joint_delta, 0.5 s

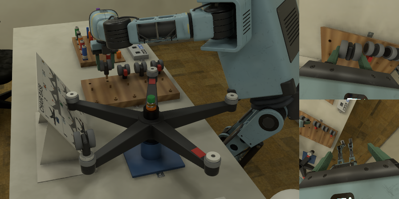R joints 139 35 -73 101 -60 115 -103, 402 -159 455, 0 0 -100, 0 -100 0, 110. L joints 105 31 -94 78 85 -80 5, 578 199 71, 0 0 -100, -67 -74 0, 51. Torso joints 432. Base. Camera -366 1385 803, 44 -73 -52, -86 -52 0

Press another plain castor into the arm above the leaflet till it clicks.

L548667512626529457454487 B500500500
